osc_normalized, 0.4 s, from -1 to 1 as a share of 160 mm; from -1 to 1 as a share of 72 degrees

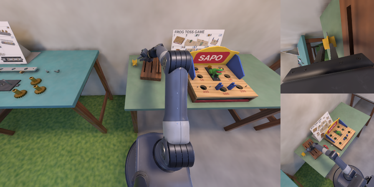R 765 157 76, 46 65 -61, 5 -70 -71, 19. Base. Head 0 53. Camera 16 153 561, 60 0 -80, 0 -100 0

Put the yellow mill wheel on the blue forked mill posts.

[0.091, 0.132, -0.162, 0.000, 0.008, 0.000, 0.66, 0.000, 0.000, 0.000, 0.000, 0.000]
